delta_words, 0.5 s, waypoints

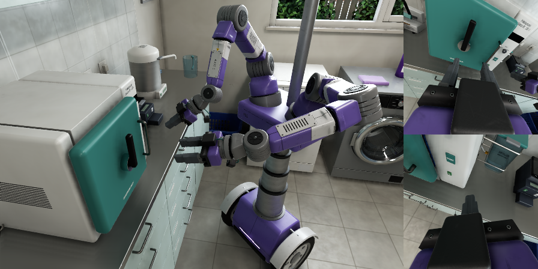R -141 561 941, -79 62 2, -24 -33 91, 0. L -65 467 633, -95 23 23, 18 -20 96, 52. Camera 737, -1 54 84, 100 1 0

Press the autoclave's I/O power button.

R left 22 down 82 near 97 tipnear 5 ccw 2 tipleft 16 L left 66 down 29 near 8 tipnear 6 ccw 2 tipleft 28
